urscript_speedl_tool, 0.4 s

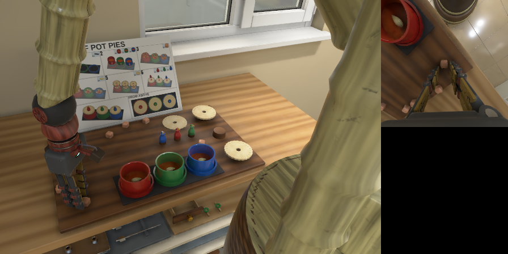R -259 607 499, 0 100 0, -22 0 -98, 31. Base. Camera 651, 3 59 80, 100 -6 0

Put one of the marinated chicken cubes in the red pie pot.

speedl(in_tool([0.000, 0.000, 0.000, 0.00, 0.00, 0.00]), a=5)
rq_move(221)
set_base([0.000, 0.000, 0.000])
